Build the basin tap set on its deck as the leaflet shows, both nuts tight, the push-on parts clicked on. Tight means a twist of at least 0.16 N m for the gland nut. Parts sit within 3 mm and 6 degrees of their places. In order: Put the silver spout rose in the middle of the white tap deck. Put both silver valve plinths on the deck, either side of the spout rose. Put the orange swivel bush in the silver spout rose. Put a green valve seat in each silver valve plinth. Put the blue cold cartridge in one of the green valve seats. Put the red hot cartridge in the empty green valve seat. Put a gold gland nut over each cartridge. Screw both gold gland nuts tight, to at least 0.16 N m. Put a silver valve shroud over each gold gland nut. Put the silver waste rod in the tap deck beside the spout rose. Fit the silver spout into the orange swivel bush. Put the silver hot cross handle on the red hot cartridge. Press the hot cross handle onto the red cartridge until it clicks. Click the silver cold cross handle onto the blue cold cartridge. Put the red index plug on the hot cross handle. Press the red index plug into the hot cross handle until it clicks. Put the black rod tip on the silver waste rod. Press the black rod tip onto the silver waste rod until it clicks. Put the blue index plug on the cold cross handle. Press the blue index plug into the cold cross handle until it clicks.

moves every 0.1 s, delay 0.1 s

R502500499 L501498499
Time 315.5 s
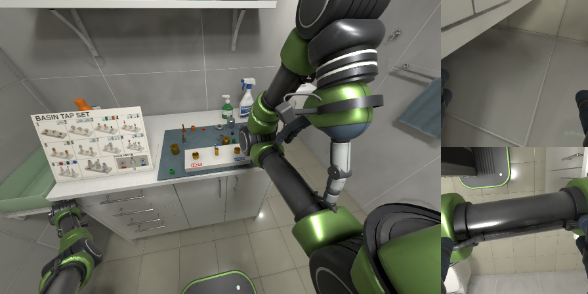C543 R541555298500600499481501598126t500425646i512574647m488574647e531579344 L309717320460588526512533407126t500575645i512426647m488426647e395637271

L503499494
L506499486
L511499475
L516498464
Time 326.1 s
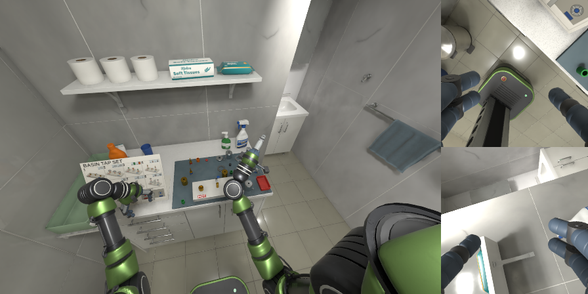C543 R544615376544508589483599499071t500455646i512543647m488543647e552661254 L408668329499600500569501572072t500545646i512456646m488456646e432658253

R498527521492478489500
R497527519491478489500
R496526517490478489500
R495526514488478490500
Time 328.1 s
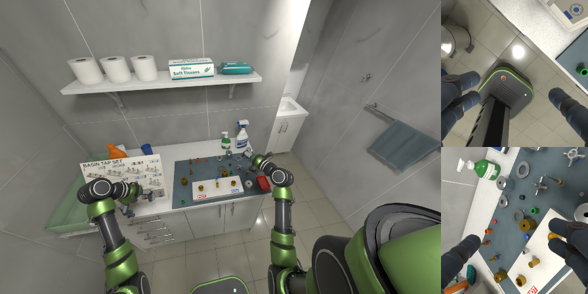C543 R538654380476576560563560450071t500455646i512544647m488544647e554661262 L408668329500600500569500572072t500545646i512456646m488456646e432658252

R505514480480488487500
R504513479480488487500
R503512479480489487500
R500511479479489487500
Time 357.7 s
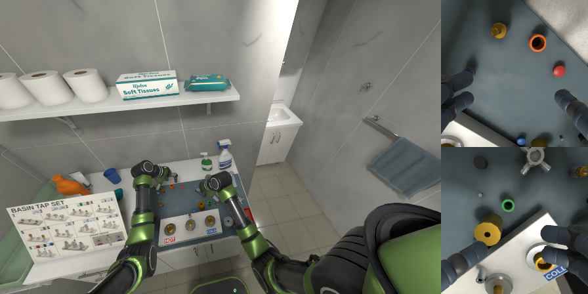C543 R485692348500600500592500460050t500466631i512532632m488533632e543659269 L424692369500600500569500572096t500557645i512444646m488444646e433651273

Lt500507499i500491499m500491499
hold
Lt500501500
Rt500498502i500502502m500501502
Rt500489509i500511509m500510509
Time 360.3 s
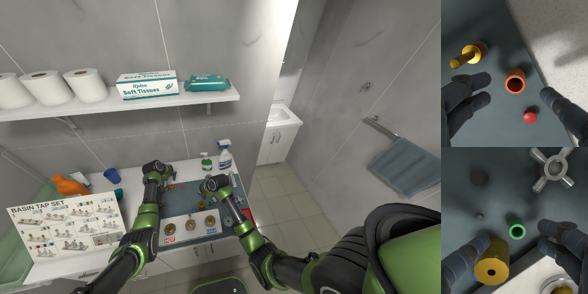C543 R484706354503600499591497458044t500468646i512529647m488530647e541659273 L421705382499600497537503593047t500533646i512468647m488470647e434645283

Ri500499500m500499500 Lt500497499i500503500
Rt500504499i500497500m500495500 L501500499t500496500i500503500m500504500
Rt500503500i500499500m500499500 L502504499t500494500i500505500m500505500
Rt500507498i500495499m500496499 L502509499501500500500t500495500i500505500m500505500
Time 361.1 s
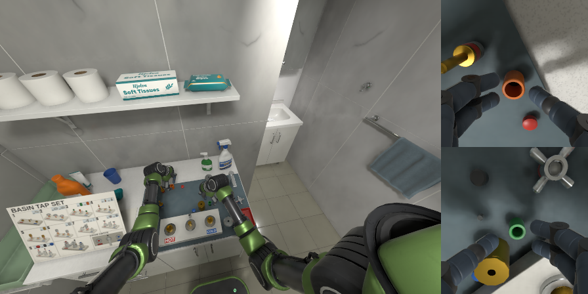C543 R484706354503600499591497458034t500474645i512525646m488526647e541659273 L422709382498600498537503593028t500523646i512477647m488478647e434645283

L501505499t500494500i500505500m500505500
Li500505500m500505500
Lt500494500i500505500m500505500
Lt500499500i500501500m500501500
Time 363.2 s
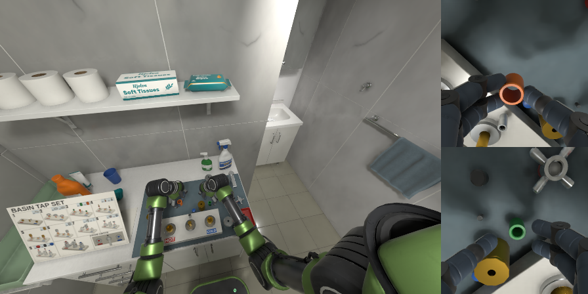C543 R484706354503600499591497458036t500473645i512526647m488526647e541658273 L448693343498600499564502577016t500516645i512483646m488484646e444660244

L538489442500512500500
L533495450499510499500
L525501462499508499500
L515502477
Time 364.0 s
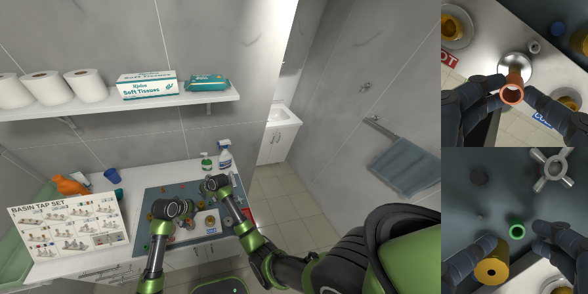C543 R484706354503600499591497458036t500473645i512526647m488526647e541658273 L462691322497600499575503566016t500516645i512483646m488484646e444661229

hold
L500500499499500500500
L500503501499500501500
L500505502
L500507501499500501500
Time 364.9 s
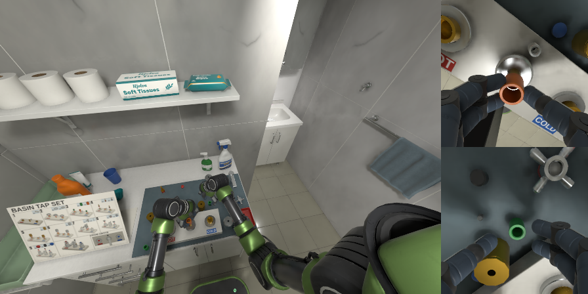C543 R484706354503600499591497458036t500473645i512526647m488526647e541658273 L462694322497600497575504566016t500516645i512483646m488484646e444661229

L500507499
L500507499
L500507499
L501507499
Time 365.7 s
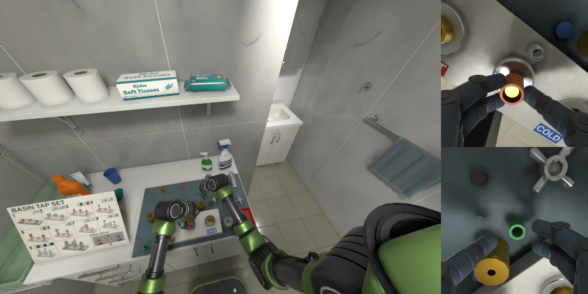C543 R484706354503600499591497458036t500473645i512526647m488526647e541658273 L462699322497600497575505566016t500516645i512483646m488484646e444661228

hold
hold
hold
L500500499500501500500t500491497i500508498m500508498
L500500499500502500500t500497499i500503499m500503499
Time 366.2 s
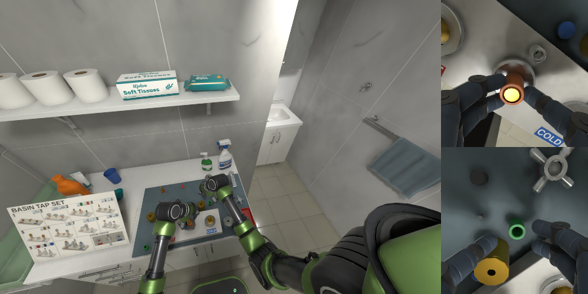C543 R484706354503600499591497458036t500473645i512526647m488526647e541658273 L462700322497600497575504566016t500516645i512483646m488484646e444661228

L500500499500501500500t500501500i500499500m500499500
L500499499500499500500t500502500i500498500m500498500
L499489498t500503500i500497500m500497500
L496477497t500504500i500496500m500496500
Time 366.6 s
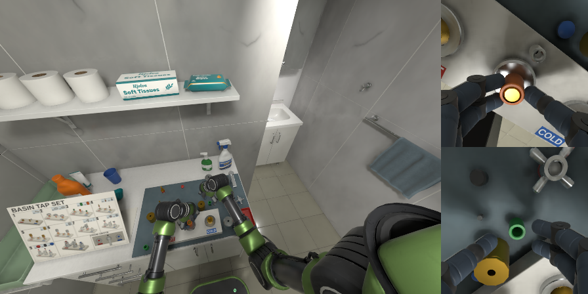C543 R484706354503600499591497458036t500473645i512526647m488526647e541658273 L462700322497600497575505565021t500519645i512481646m488481647e444661228

L482469490t500510500i500491500m500491500
L465469483500501500500i500493500
L450479475500502500500
L441491471
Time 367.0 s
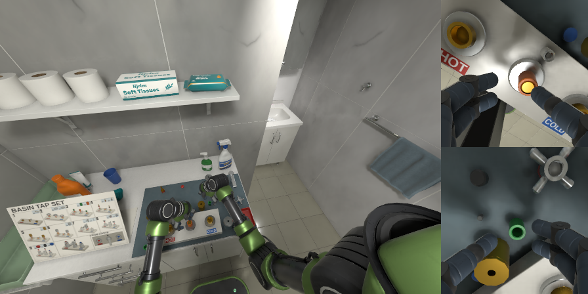C543 R484706354503600499591497458036t500473645i512526647m488526647e541658273 L453691318497600497576504565037t500528645i512473646m488473647e444661226

L438504469500502500500
L437511469500502501500
L438517470500502501500
L439521471500502501500
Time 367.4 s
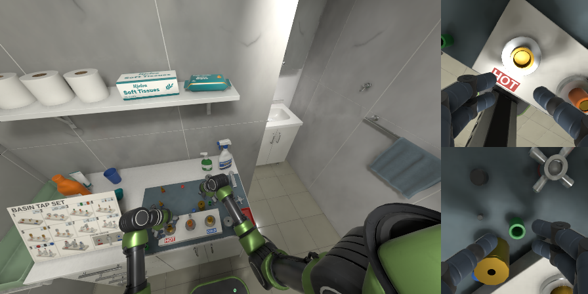C543 R484706354503600499591497458036t500473645i512526647m488526647e541658273 L433693309497600498577503563039t500529645i512473646m488472647e448661221

L440525471
L442527472500502500500
L453527477
L465525483
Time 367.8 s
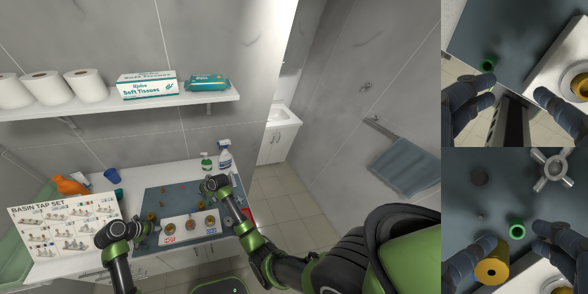C543 R484706354503600499591497458036t500473645i512526647m488526647e541658273 L417700301498600498578503562039t500529645i512473646m488472647e451660221

L480517490
hold
L497503497
hold
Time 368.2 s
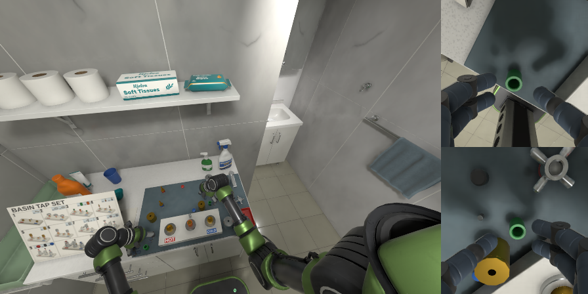C543 R484706354503600499591497458036t500473645i512526647m488526647e541658273 L410705298498600498579503562039t500529645i512473646m488472647e452661223

L501500499
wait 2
R501506498t500504500i500495499m500496500 L501503499t500496500i500504500m500504500
R502513498i500494499m500495500 L502508500m500505500
R502516497t500504500i500494500m500495500 L502511500t500496500i500505500m500505500
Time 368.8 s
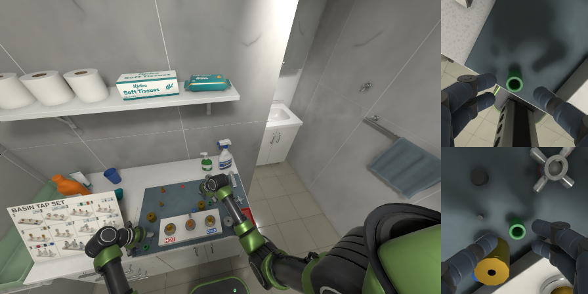C543 R484706354503600499591497458033t500475645i512524647m488524647e541659273 L410706298497600498579503562036t500527645i512474646m488474647e452661222

R501514498500500500500t500504500i500495500m500495500 L501512499t500496500i500504500m500505500
R501509499t500504500i500496500m500495500 L501511499500500501500t500496500i500504500m500505500
Rt500504500i500495500m500495500 L500508499t500496500i500504500m500505500
Rt500504500i500495500m500495500 L501505499t500496500i500504500m500505500
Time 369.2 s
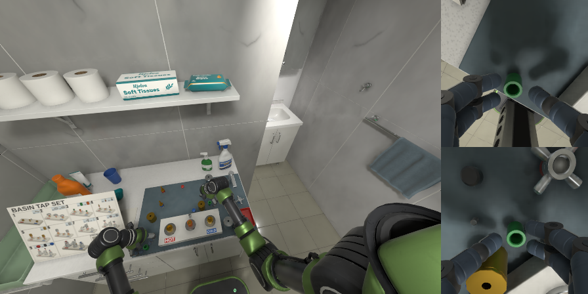C543 R485711354503600498591496458022t500480645i512519646m488518647e542659273 L410710298497600498579504562026t500522645i512479646m488480647e453660222

Rt500504500i500495500m500495500 L501502499500500500500t500496500i500504500m500505500
R501499499t500504500i500495500m500495500 Lt500496500i500504500m500505500
Rt500504500i500495500m500495500 Lt500496500i500504500m500505500
Rt500501500i500499500m500499500 Lt500496500i500504500m500505500
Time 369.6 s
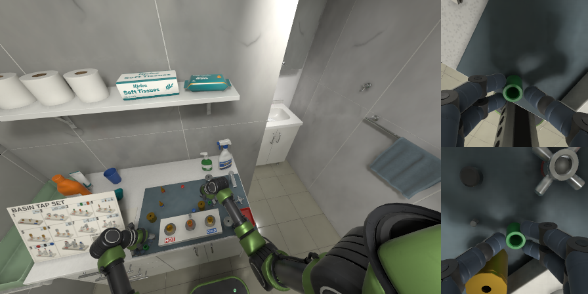C543 R485711354503600499591496458014t500483645i512514647m488514647e542659273 L410711298497600498579504562017t500518645i512483646m488485647e453660222

R501498499t500505498i500497498m500495498 Lt500501500i500505500m500505500
R500491499t500510495i500493496m500492496 Lt500498499i500501499m500502499
R501482497t500514494i500490496m500489495 L500498500t500493497i500504498m500505497
R501470489500499500500 L501491500t500486495i500507497m500508496
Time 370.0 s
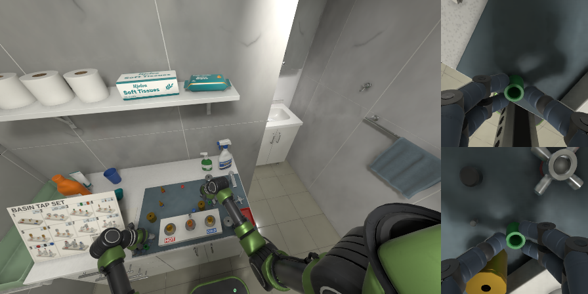C543 R485710354503600498591496458011t500485645i512512646m488513647e542659273 L410711298497600498579504562014t500518645i512486646m488488647e453660222

R502463478500497500500m500489496 L505481502t500486494i500509496m500509496
R502463464500496500500 L515470509500499500500
R504469453500495500500 L526463517t500489495i500510496m500510496
R504476446499494500500 L537464526500498500500t500489496
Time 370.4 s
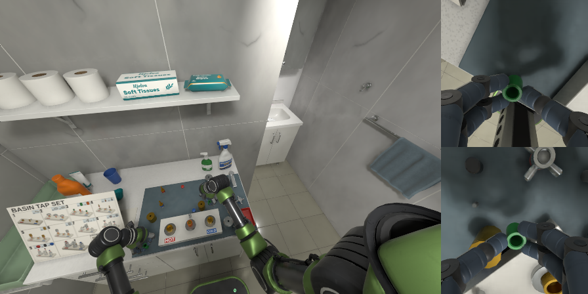C543 R485699347503600499592497460011t500485644i512512646m488513647e544660267 L412705300497600498578504562010t500514644i512486646m488488646e452661222

R505483444499494500500 L544468531500498500500
R504493453499495500500 L549476535500497500500
R503501464500496500500 L550483535
R502505479 L543494530501498499500
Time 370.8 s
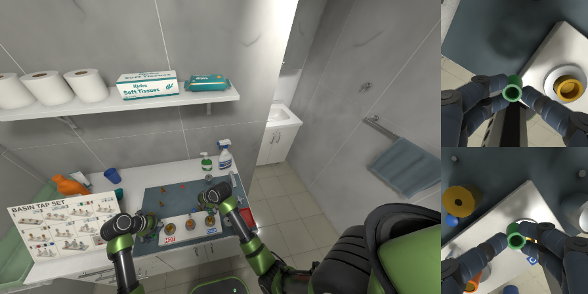C543 R486694331503600499594497466011t500485644i512512646m488513647e550661258 L425695310496600497577505564010t500514644i512486646m488488646e447661225

L532502522501498499500
L519505513
R500500498499500500500
hold
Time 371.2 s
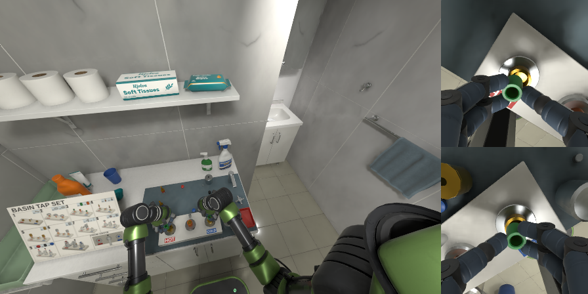C543 R486695327503600499595497468011t500485644i512512646m488513647e551661255 L435695317496600497576505565010t500514644i512486646m488488646e446661226

R500499499
hold
Rm500488495
R501501499 L501501499500500501500
R502503499498500498500 L502502499499500502500
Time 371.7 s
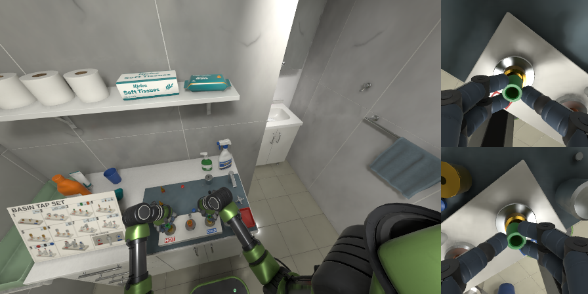C543 R486695327503600498595496468010t500485644i512512646m488513647e551661256 L436695317497600498575504566010t500514644i512486646m488488646e446661227

R502505498497500497500 L502504498498500503500
R502506499 L502505498
R501507498 L501507499
R501507499 L501507499
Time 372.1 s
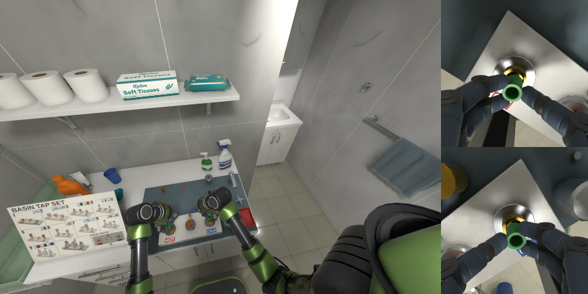C543 R487697327506600496594493468010t500485644i512512646m488513647e550661257 L436697317494600496575507565010t500514644i512486646m488488646e446661226

R500507499 L501508499
R500507499 L501507499
R500508499 L500507499
R501508499 L500507499
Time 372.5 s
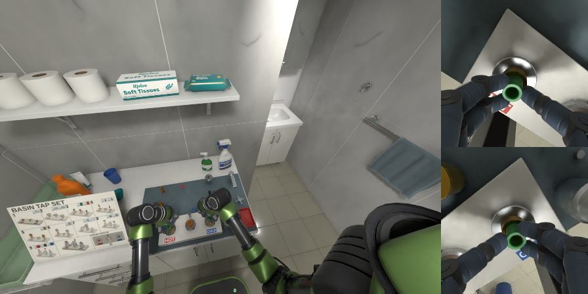C543 R487699327506600496594493468010t500485644i512512646m488513647e550661256 L436699317494600496575507565010t500514644i512486646m488488646e446661226

R501506499 L500506499
hold
hold
hold
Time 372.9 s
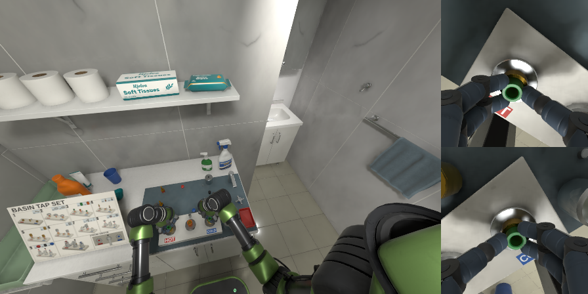C543 R487701327506600496594493468010t500485644i512512646m488513646e551661256 L436701317494600496575507565010t500514644i512486646m488488646e446661226

hold
Rt500508497i500494498m500492497 L501500499t500492498i500508498m500507498
Rt500502499i500498499m500497499 Lt500498499i500502499m500502499
Rt500499500i500501500m500501500 Lt500501500i500499500m500499500
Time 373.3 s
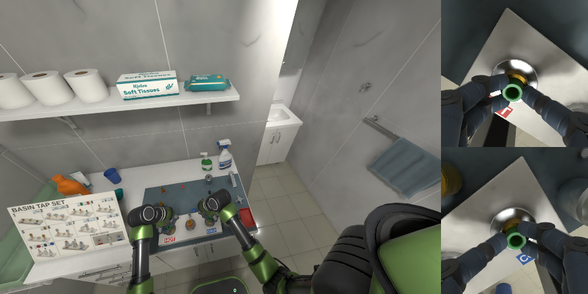C543 R487701327506600496594493468011t500485645i512512646m488513646e550661256 L436701317494600496575507565011t500515645i512486646m488488646e446661226

R500499499t500498500i500502500m500502500 L500498498t500502500i500498500m500498500
R496489500t500497500i500504500m500504500 L499490496501499499500t500503500i500496500m500496500
R489479502t500496500i500506500m500506500 L496480492501498499500t500504500i500495500m500494500
R472472508501501500500t500490500i500513500m500512500 L489471481502496497500t500510500i500490500m500487500
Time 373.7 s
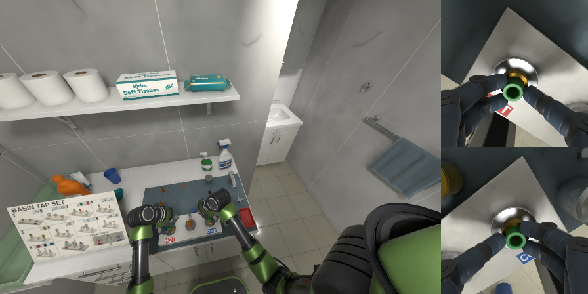C543 R486699327506600495594493468018t500481645i512516646m488517647e550661257 L436699316495600496575506566018t500519645i512482646m488485646e446661225

R454473514t500492500i500510500m500509500 L482469471503494496500t500508500i500492500m500489500
R440479518501501501500t500495501 L480476466503493496500m500493501
R432485521501501501500t500498501 L482485470503494497500t500502501
R430490522501502501500 L488494480
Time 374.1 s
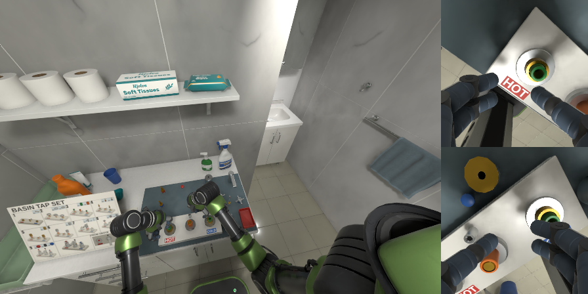C543 R472692332506600496594493467035t500474645i512525646m488525647e542660265 L431691309499600499571502570034t500526645i512475646m488475646e448661221

R429494522501502501500 L494498489
R429496522
R429498522501501502500
R430499522502501502500
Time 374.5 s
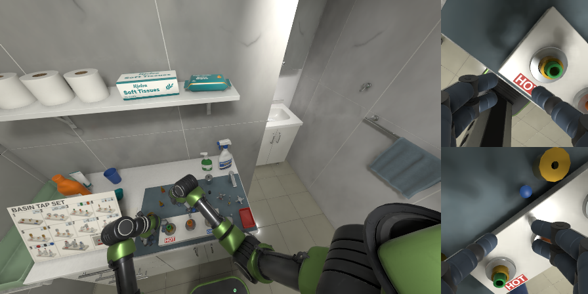C543 R447691340506600497593494465036t500473646i512526646m488526647e523653280 L429690305500600500569500572035t500527646i512474646m488475647e451660217

R430501522
R430503522502502502500
R432506521
R444509518
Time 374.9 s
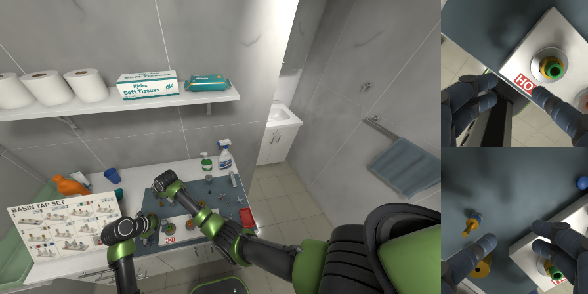C543 R427692346505600498593495463036t500473646i512526646m488526647e511644287 L429690305500600500569500572035t500527646i512474646m488475647e451660217

R458511513
R477509508
hold
hold
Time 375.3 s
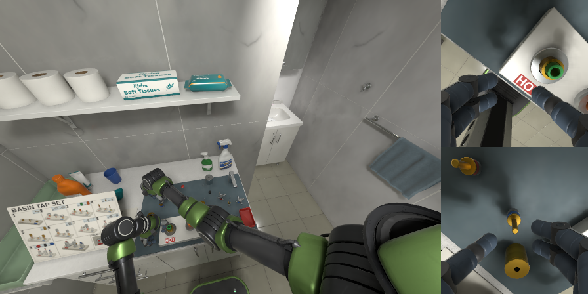C543 R414695351504600498593495463036t500473646i512526646m488526647e498631294 L429690305500600500569500572035t500527646i512474646m488475647e452660217

R501500499
hold
hold
R502518499t500506500i500496501m500495500
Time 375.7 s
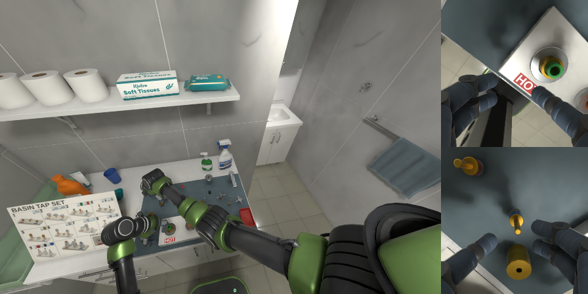C543 R413695351504600499593496463036t500473646i512526646m488526647e497631294 L429690305500600500569500572035t500527646i512474646m488475647e451660217

R503535498501500501500
R504544498i500496500m500495500
R503538498t500506500i500494500m500495500
R502524499t500506500i500494500m500495500
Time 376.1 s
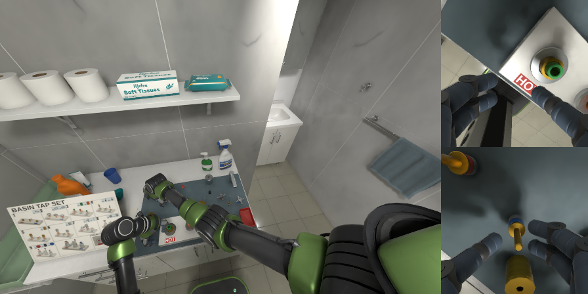C543 R414707351503600499593497463025t500479646i512521647m488520647e496630295 L429690305500600500569500572035t500527646i512474646m488475647e452660217

Rt500506500m500495500
Rt500506500i500494500m500495500
Rt500506500i500494500m500495500
R502499499t500500499i500494500m500500499
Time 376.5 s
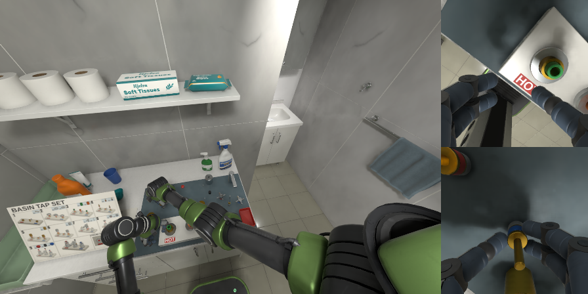C543 R414710351503600499593497463014t500485646i512516647m488516647e495628295 L429690305500600500569500572035t500527646i512474646m488475647e452660217

Rt500504499i500497499m500497499
Rt500509496i500494497m500493497
R501498499t500511496i500494497m500492498
R501491499
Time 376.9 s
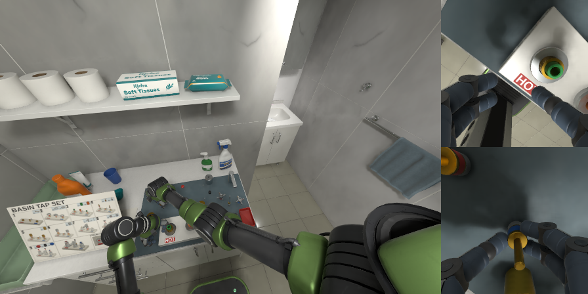C543 R414710351503600499593497463012t500486646i512514647m488516646e495629295 L429690305500600500569500572035t500527646i512474646m488475647e451660217

R502482499i500493497
R508471497m500492497
R518464494t500510496
R534462488500499500500
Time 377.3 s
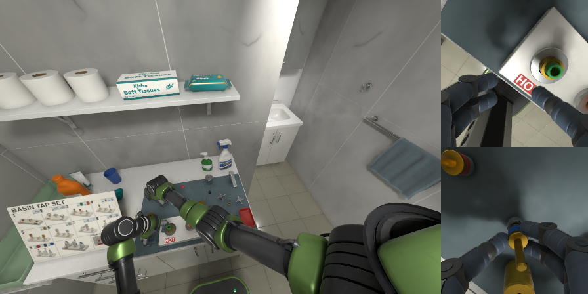C543 R415703350503600499593497463011t500487645i512514647m488515647e499633293 L429690305500600500569500572035t500527646i512474646m488475647e452660217

R549464483t500511495i500492497m500491497
R561470479t500512495i500490497m500490497
R567476477500499500500t500513495i500490496m500489496
R570483476
